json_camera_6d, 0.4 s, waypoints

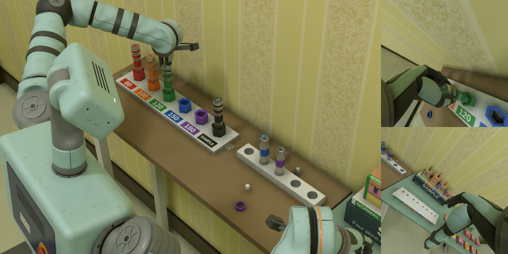R 252 235 1072, 5 74 68, 82 -41 39, 81, tips 13 -10 103, 18 89 104, 3 90 105. L -70 -172 1841, 5 74 68, 26 64 -72, 22, tips 13 -20 105, 20 -54 106, 5 -54 106. Base. Camera 1237, -5 -74 -67
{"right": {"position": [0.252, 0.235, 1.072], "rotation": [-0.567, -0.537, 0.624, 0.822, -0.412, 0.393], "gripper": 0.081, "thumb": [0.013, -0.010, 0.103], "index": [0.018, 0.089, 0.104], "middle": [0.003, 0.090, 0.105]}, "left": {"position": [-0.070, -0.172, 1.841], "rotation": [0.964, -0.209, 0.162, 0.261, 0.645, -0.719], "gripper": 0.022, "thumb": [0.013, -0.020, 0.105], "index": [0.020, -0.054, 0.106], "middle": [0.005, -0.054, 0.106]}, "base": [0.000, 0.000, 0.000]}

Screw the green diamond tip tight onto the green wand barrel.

{"right": {"position": [0.251, 0.234, 1.072], "rotation": [-0.567, -0.536, 0.625, 0.822, -0.412, 0.393], "gripper": 0.081, "thumb": [0.013, -0.010, 0.103], "index": [0.018, 0.089, 0.104], "middle": [0.003, 0.090, 0.105]}, "left": {"position": [-0.071, -0.172, 1.841], "rotation": [0.908, 0.252, -0.336, -0.418, 0.625, -0.659], "gripper": 0.005, "thumb": [0.013, -0.031, 0.102], "index": [0.019, -0.051, 0.104], "middle": [0.005, -0.051, 0.104]}, "base": [0.000, 0.000, 0.000]}
